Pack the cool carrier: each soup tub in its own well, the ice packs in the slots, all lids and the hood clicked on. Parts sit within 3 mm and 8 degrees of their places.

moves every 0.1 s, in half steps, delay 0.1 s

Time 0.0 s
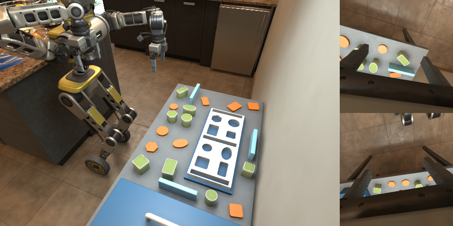C542 R414610449500600500531500595110e350559416 L484636490500600500532500595110e476596559

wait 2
R503496495501504498500
R508492486503510495500
R514488478506516490500
R517484468510522487500
R520480456511528486500e478528486
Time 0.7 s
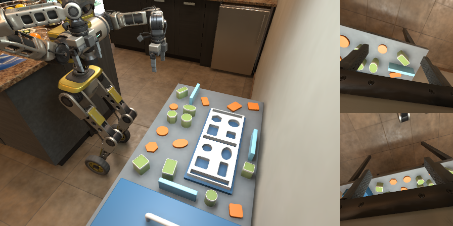C542 R416608446505600503540495592110e348561415 L484636490500600500531500595110e476597559

R522480445515532483500e476532485
R524480435518538483500e475542480
R524482423520542482500e475552475
R523488413523546481500e480558476
R521496405527548484500
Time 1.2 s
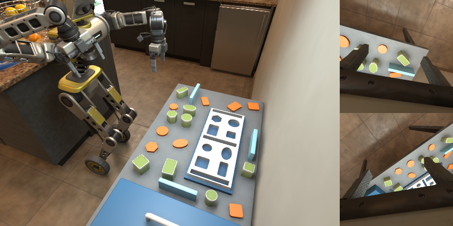C542 R422603429524596515565473571110e342572409 L484636490500600500531500595110e476597559

R520508399530550486500
R520524395532552489500
R522540396534552495500e508574472
R526556401535550500500e520576472
R531572408536548506500e531578472
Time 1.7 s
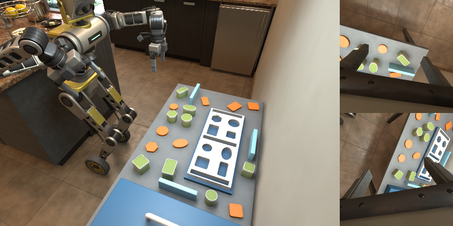C542 R428609402542586527584451523110e341591402 L484636490500600500531500595110e476597559

R538584420536546510500e542572474
R545594434533542516500e554570477
R553602448530538521500e565562482 Le498500499
R559604461525534525500e573550484
R563598473518530528500e580536488
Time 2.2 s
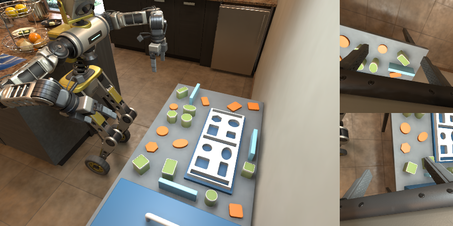C542 R439633384543582537590464475110e353610395 L484636489500600500531500595110e476596559

R563594485513526532500e583528495
R560582490506524532500e585518499
R558570494499522532500e585508503
R554558493494522532500e583496507
R547542492488520530500e578490511
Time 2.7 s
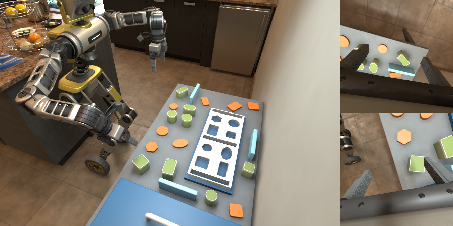C542 R456655381527590535588493453110e376617395 L484636489500600500531500595110e476596559

R541528488483518527500e570482513
R536516484480518525500e566480515
R530504481479516522500e559478518
R526496481480516518500e549472516
R522488480479514515500
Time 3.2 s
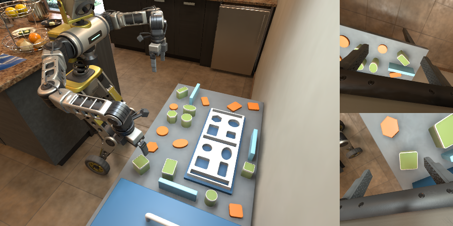C542 R465660377508598518579504439110e395612399 L484636489500600500532500595110e476596559

R517484480479512511500
R513484482482510510500
R509486485486508508500
R506488490491506504500e515482507
R501492494494502501500
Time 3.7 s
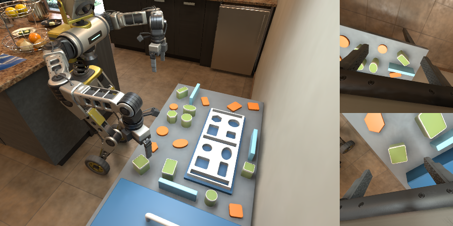C542 R469656372500600502572501431110e404607403 L484636490500600500531500595110e476597559

R501496498
hold
hold
hold
R500518500
R500536500500502500460
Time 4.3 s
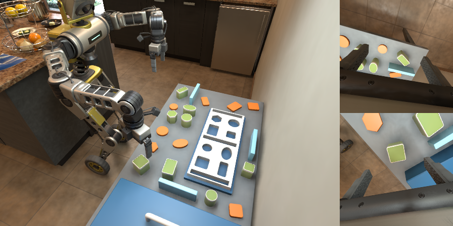C542 R470656372500600500572500431110e405605403 L484636490500600500531500595110e476597559

R500554500500502500460
R501564498500500500463
R499556497
R500540500
R500520500
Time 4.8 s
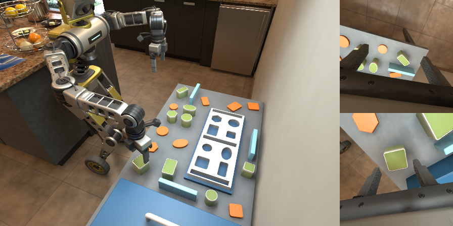C542 R470670372500600500572500430068e405611403 L484636489500600500531500595110e476597559

hold
hold
hold
R500524500
R499548502
R499556502
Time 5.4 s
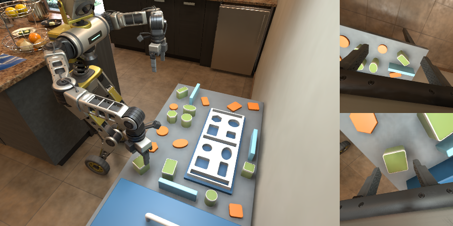C542 R470673372500600500572500430068e405613403 L484636490500600500531500595110e476597559

R500548500500502500500
R500530500
hold
hold
R500500500498500499460
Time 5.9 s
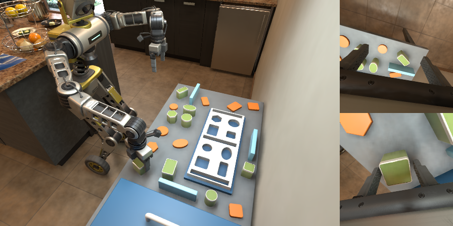C542 R469683372500600500571500430068e406617404 L484636490500600500531500595110e476597559

R500500500498500499460
R500500500500500500460
R500500500502500501490
R500500500500500500490
R500500500500500500490
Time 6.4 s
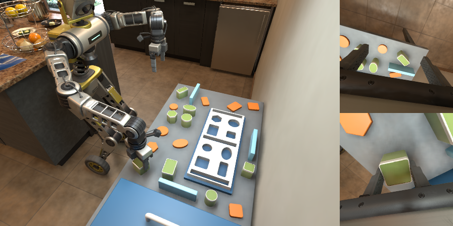C542 R469683372500600500571500430051e406617404 L484636490500600500531500595110e476597559

hold
hold
hold
hold
R497482508
R491462518
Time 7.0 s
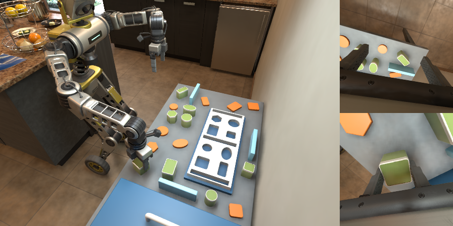C542 R469683372500600500571500430051e406617404 L484636490500600500531500595110e476597559

R480440537
R467426557
R460420569
R459420574
R461424570
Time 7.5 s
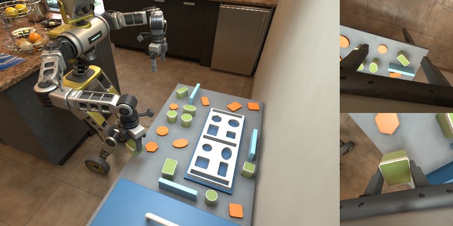C542 R462665385501600499571499430051e392611398 L484636490500600500531500595110e476597559

R464432562
R472448549
R482466533
R492482516
hold
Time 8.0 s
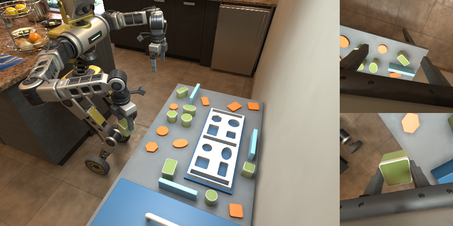C542 R455652398500600500571500430051e383606395 L484636490500600500531500595110e476597559

hold
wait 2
B500500495
B501500488
B501500478
R498500499 B502500469
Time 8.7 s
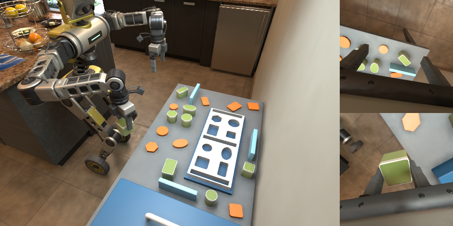C542 R453651397500600500570500429051e381606395 L484636488500600500533500594110e477597558

L498500499 B502500460
B503500453
L499500497 B503500445
R498498499 B503500438
B504500433
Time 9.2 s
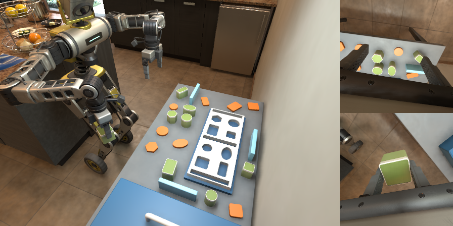C542 R433652386500600500558500419051e362606395 L478636471500600500547500588110e482597541

B504499428
R500500500 L500500500 B504499423
B504500420
B505500418
R502498501499500502500 B505500417
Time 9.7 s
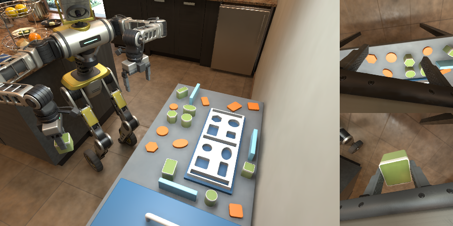C542 R394652374500600500534500406051e329606403 L461636444500600500569500572110e484597510

B505500417
B504500418
R499498502 B504499419
B504499422
B505500426
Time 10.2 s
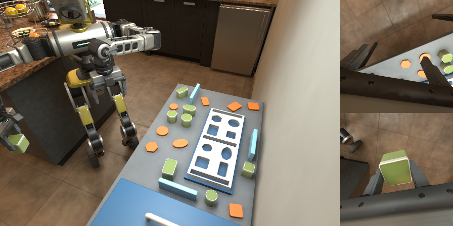C542 R350651374499600500504500400051e296606421 L434636420500600500588500548110e476597477

B504500432
B504500437
B503500444
R501500498 B503500451
L502500501 B502500459
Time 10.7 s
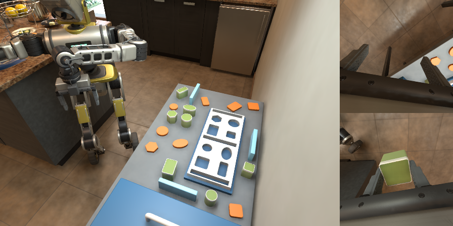C542 R315651384499600500479500402051e275606443 L408636408500600500597500525110e463597452

B502500467
B501500475
R503498499 L503500499 B501500484
hold
B502500503
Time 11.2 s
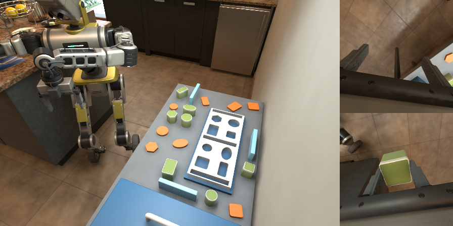C542 R301652391499600500468500405051e267606454 L396636405500600500599500513110e455597442

L502500501 B504500511
B508500519
B512500526
R504500498 B515500533
B518500540
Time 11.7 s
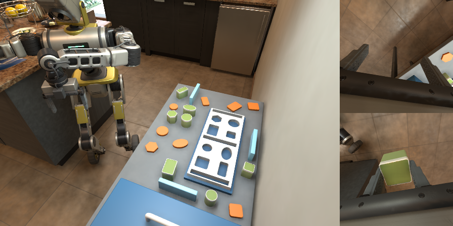C542 R308651384499600500473500404051e271606445 L402636403500600500598500518110e460597443

R503500499500498500500 L503500499 B521501547
B524501553
B526502559
B528502564
B531502569
